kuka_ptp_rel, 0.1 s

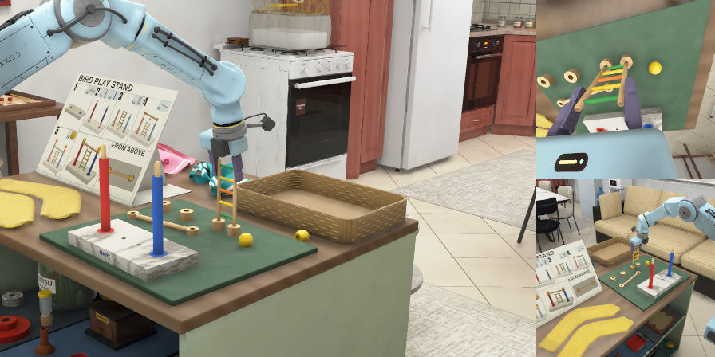R joints -5 57 -18 67 7 53 150, 753 -43 905, 23 -1 -97, -2 -100 0, 56. Torso joints 528. Camera -306 -1060 1311, 72 64 -27, 67 -74 3

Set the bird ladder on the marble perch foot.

GRIP(45.6)
